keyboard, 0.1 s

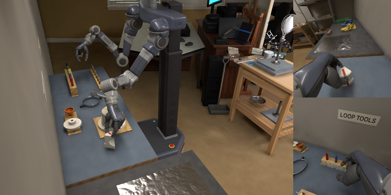R -460 697 1622, 11 88 -47, -94 -6 -33, 15, tips 15 26 124, 15 68 125, 6 43 74, -10 40 66, -22 39 59. L -184 782 926, -28 90 -32, -69 5 72, 17, tips 15 -25 124, 15 -68 125, 6 -45 63, -10 -42 56, -22 -42 51. Base. Camera 885, 0 53 85, 100 1 0

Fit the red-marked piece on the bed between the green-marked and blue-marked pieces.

L> d3 r2 w3 e4 x15
